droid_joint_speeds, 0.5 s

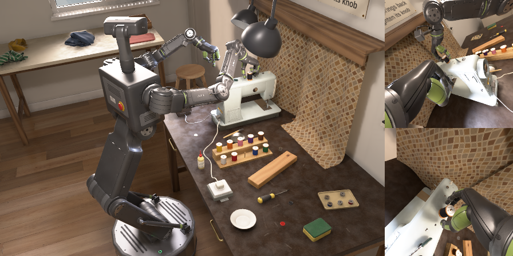R joints 73 5 -34 59 14 -92 39, 689 -128 313, 1 0 -100, 96 -28 1, 44, tips 15 17 124, 24 76 125, 6 76 125, -10 39 65, -22 39 59. L joints 70 24 -40 68 91 -76 -39, 603 72 341, 8 -30 -95, -30 90 -31, 0, tips 21 -44 81, 18 -46 124, 6 -43 74, -10 -40 66, -22 -38 60. Torso joints 456. Base. Camera -643 -1346 1214, 49 66 -57, 77 -63 -6

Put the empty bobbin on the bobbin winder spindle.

[0.08, 0.06, 0.05, 0.12, 0.04, -0.16, -0.06, 0.54, 0.000, 0.000, 0.000, 0.000, 0.000, 0.000, 0.000, 0.000, 0.000, 0.000, 0.001, 0.003, 0.000, 0.000, 0.000, 0.00, 0.00, 0.00, 0.00, 0.00, 0.00, 0.00, 1.00, 0.000, 0.000, 0.000, 0.000, 0.000, 0.000, 0.000, 0.000, 0.000, 0.000, 0.000, 0.000, 0.000, 0.000, 0.000, 0.000, 0.000, 0.000, 0.000]
